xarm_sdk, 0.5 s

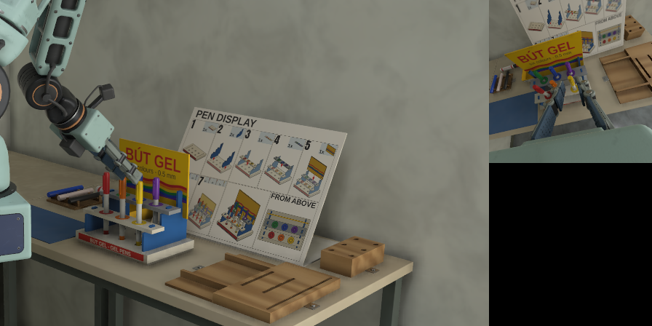R 405 306 169, 69 26 -68, 36 -93 0, 29. Base. Camera -196 -1159 567, 50 84 -23, 86 -50 5
arm.set_servo_cartesian([404.9, 306.0, 169.3, -180.0, -47.5, 20.8])
arm.set_gripper_position(178)
base.move(0.0, 0.0, 0.0)

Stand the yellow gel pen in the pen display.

arm.set_servo_cartesian([390.9, 301.5, 213.9, -180.5, -47.3, 20.8])
arm.set_gripper_position(441)
base.move(0.0, 0.1, 0.0)
